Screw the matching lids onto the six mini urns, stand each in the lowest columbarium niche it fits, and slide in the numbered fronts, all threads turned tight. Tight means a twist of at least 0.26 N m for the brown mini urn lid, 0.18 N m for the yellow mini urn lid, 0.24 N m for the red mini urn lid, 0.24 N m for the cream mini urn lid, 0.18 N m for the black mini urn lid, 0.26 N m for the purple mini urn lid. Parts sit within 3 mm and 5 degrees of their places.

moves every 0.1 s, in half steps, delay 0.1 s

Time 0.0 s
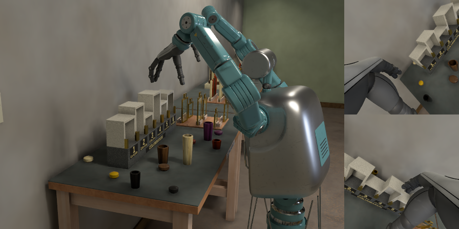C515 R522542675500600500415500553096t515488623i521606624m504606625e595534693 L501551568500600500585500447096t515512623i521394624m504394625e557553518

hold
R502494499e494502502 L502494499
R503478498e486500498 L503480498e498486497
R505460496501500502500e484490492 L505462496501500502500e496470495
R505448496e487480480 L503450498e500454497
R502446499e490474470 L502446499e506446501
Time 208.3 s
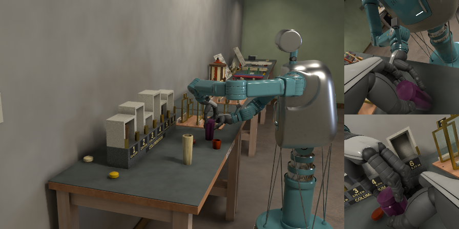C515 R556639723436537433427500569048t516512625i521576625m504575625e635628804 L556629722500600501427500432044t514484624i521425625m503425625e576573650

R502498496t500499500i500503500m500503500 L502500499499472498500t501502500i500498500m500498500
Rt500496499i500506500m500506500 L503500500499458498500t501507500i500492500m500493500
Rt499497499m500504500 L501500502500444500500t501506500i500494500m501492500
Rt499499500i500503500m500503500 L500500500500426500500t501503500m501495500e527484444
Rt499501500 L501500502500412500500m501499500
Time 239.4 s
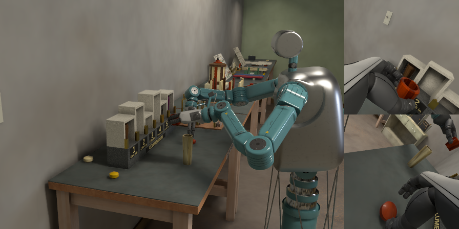C515 R531642703500600500487500401060t515509624i521584626m504585625e598601746 L508603630445538574580500560038t516481624i521426626m504429625e581610546

hold
hold
R500508500t500504500i500496500m500495500
R500520500500502500500t500506500i500498500m500498500
R500534500t500503500m500498500
R500540500t500503500i500498500m500499500
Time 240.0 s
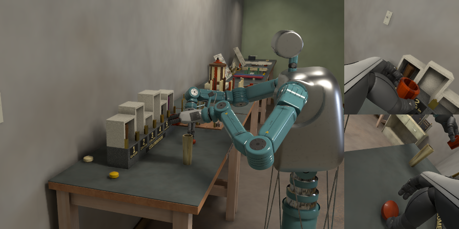C515 R531646703500600500486500401053t515514625i521582626m504582626e599602745 L508604630445538574580500560038t516481624i521426626m504429625e581610546

R498534501t500508499i500494499m500496499
R500526500t500502500i500498500m500499500e503504500
R500514500t500498500i500501500m500499500e502500503
Re501500502
Rt500497500
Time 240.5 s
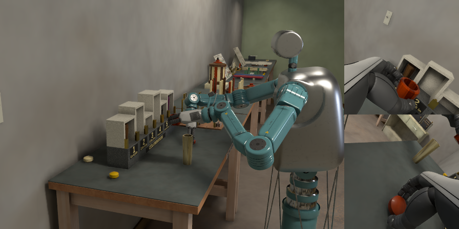C515 R531652703500600500486500401049t515516624i521579625m504580625e599604744 L508604630445538574580500560038t516481624i521426626m504429625e581610546

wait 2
Rt500505500i500495500m500495500
hold
Rt500505500i500495500m500495500
Rt500504500i500495500m500495500
Rt500504500i500495500m500495500
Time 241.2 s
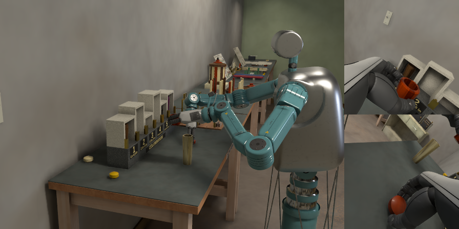C515 R531652703500600500486500401041t515519624i521575625m505575625e599604744 L508603630445538574580500560038t516481624i521426626m504429625e581610546

R500498500t500499500i500495500m499500500
R500486500t500505499i500498499m500499499 Lt500489498i500509498
R501472502t501512498i499495499m500497499
R504460505500494500500t501513498
R508456504500486500500t501511498i500494499
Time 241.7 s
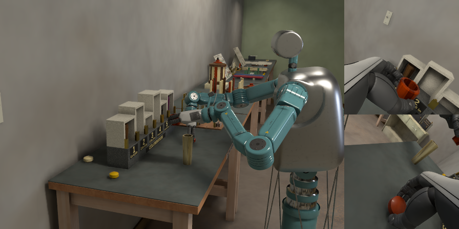C515 R531648703500600500486500401038t515520624i521573625m504573625e599602745 L508603630445538574580500560038t515481624i521427625m504429625e581610546

R513466507500476500500i500492499m500495499
R520480510499468498500 L500500503
R521488511499464498500 L503502513
R521490511500462500500 L505502526500502500500
R523492513500462500500 L511504550500508500500
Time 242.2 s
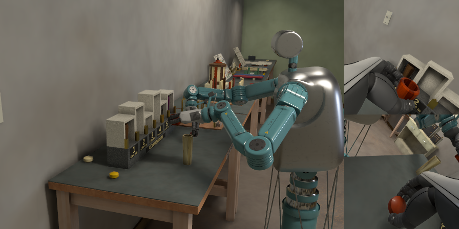C515 R535641705500600500508500400037t515520624i521572626m504572625e597599745 L509604631445538574580500560038t514481624i521427625m504429625e580611547

R523492513500462500500 L515510572500512500500e477532553
R523492513500462500500 L521516587500514500500e477534563
R523492513500462500500e492478496 L527524591500514500500e484536565
R523492510500462500500e493474500 L534532587500516500500t502489498e494538558
R523492513502462499500e491474502 L539540581500518500500e504536548
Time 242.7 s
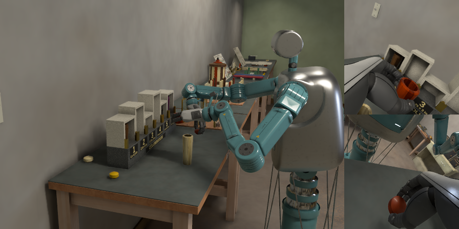C515 R541639709500600499545500411037t515520624i521572626m504572625e595593744 L514608652453538580586500550038t514481624i521427625m504429625e575622564

R523492513502462499500e493478500 L544548574500518500500e510534540
R521490511500464500500e496482501 L548552572500518500500e517532535
R521490511500464500500e496482501 L551554569500518500500e520532533
R523492513500462500500e497480502 L551556567500518500500e522530531
R523492513500462500500e496478505 L551556567500518500500e523530530
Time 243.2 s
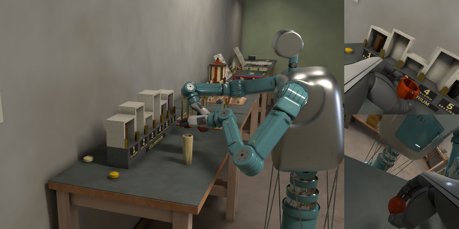C515 R547636712500600500573500431037t515520624i521572626m504572625e594588744 L526621672467538586593500536038t515481624i521427625m504429625e579630574

R523492513500462500500e498478507 L553554565500518500500e522528531
R524492512502462499500e498476507 L554556564500518500500e523526533
R523490513502464499500e500476507 L556554563500516500500e523524533
R523490513500464500500e500476507 L557552565500516500500e524522537
R521492511499462498500e502474509 L557548567500516500500e523522540
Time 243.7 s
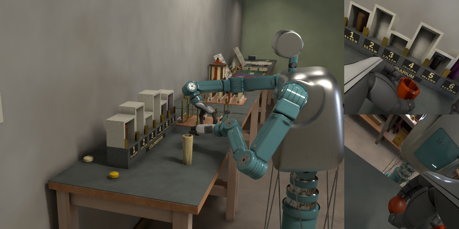C515 R553634716500600500592500460037t515520624i521572626m504572625e594582747 L541636690481538590598501521038t515481624i521427625m504429625e585637583

R521492511499462498500e502472509 L555544569502516499500e522520546
R523492513500462500500e503472510 L555538571502514499500e519516551
R523490513500462500500e507470512 L554530577500514500500
R523492510500464500500e504468509 L552522578498512501500
R520500510502468499500e506472508 L542518568500510500500t503487498i500509498m500503499
